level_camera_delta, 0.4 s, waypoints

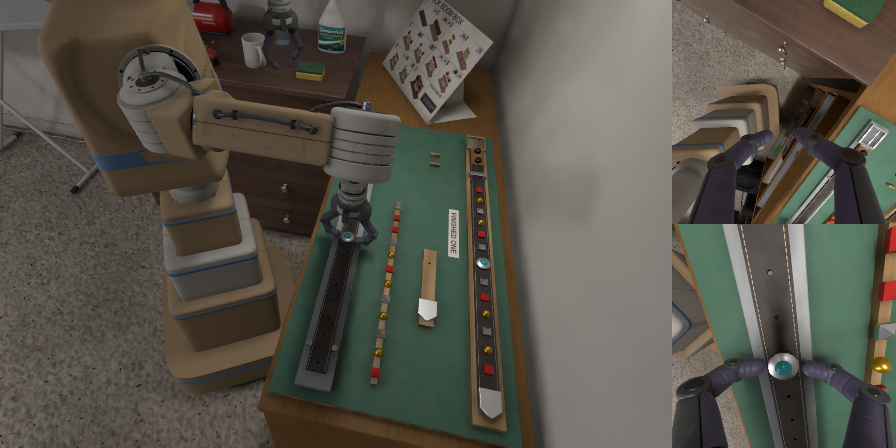R 60 727 574, 0 100 0, 93 0 -37, 38, tips 0 -28 130, 0 27 130. L -127 545 1061, 0 100 0, 95 0 31, 25, tips 0 21 146, 0 -20 147. Base. Camera 757, 3 76 65, 100 -4 0

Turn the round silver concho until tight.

R500500500500495500498t500503500i500498500 L500500500500500500499t500500500i500500500 B500500500
